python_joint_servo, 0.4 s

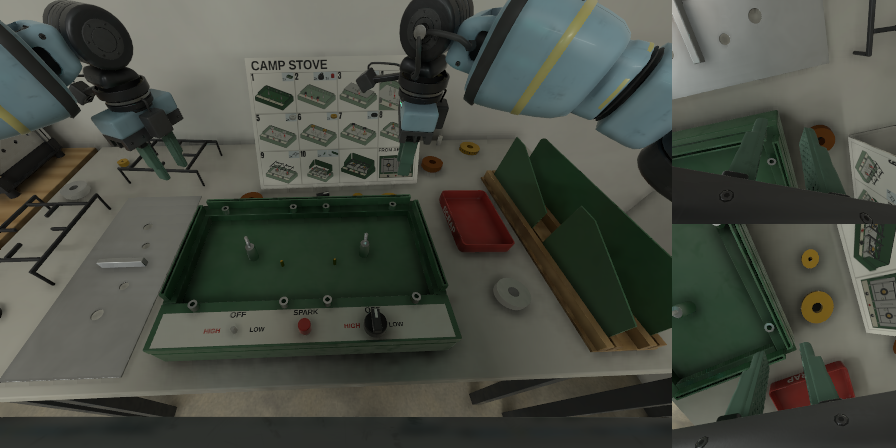R joints 125 22 -89 74 -84 97 -30, 589 -127 1033, 1 -1 -100, 99 -14 1, 32. L joints 123 44 -89 76 94 -97 -81, 593 317 1019, 1 -2 -100, 92 -40 2, 33. Torso joints 416. Base. Head 0 49. Camera 186 0 1320, 66 0 -76, 0 -100 0
right.servo_j([2.178, 0.380, -1.548, 1.284, -1.466, 1.689, -0.522])
right.gripper.move(0.032)
left.servo_j([2.150, 0.764, -1.546, 1.331, 1.648, -1.686, -1.411])
left.gripper.move(0.033)
torso.move(0.416)
base.move(0.000, 0.000, 0.000)
head.move(0.001, 0.857)

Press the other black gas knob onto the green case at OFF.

right.servo_j([2.178, 0.382, -1.547, 1.286, -1.467, 1.688, -0.522])
left.servo_j([2.150, 0.762, -1.546, 1.330, 1.648, -1.688, -1.411])
base.move(0.030, -0.056, 0.209)
head.move(0.003, 0.856)
